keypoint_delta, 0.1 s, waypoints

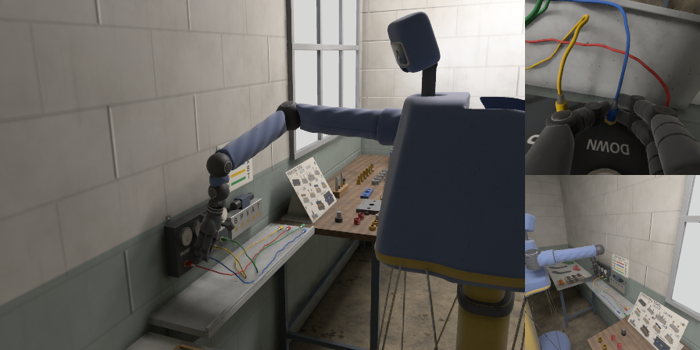R -239 705 1653, -25 96 12, -34 3 -94, 8, tips 0 -15 176, 15 15 178, -15 16 178. Base. Camera 841, -1 24 97, 100 4 0

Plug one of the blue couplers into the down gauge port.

R491500504496500494501499508t500534481i500474487m500473487 B500500500
